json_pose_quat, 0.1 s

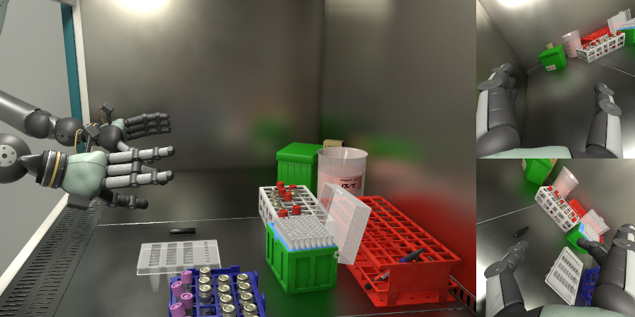R 453 -235 121, 90 26 -35, 44 -62 65, 78, tips 0 -54 145, 23 98 133, 0 42 144, -23 98 133. L 441 140 129, 97 -25 -7, -25 -86 -44, 126, tips 0 76 145, 23 -74 147, 0 -74 147, -23 -74 147. Camera 520 -991 374, 11 96 -25, 99 -12 0
{"right": {"position": [0.453, -0.235, 0.121], "rotation": [0.135, 0.711, 0.412, 0.554], "gripper": 0.078, "thumb": [0.000, -0.054, 0.145], "index": [0.023, 0.098, 0.133], "middle": [0.000, 0.042, 0.144], "ring": [-0.023, 0.098, 0.133]}, "left": {"position": [0.441, 0.140, 0.129], "rotation": [0.069, -0.687, 0.253, -0.678], "gripper": 0.126, "thumb": [0.000, 0.076, 0.145], "index": [0.023, -0.074, 0.147], "middle": [0.000, -0.074, 0.147], "ring": [-0.023, -0.074, 0.147]}}

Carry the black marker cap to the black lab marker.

{"right": {"position": [0.450, -0.222, 0.117], "rotation": [0.230, 0.662, 0.518, 0.491], "gripper": 0.061, "thumb": [0.000, -0.045, 0.144], "index": [0.023, 0.102, 0.129], "middle": [0.000, 0.032, 0.131], "ring": [-0.023, 0.102, 0.129]}}
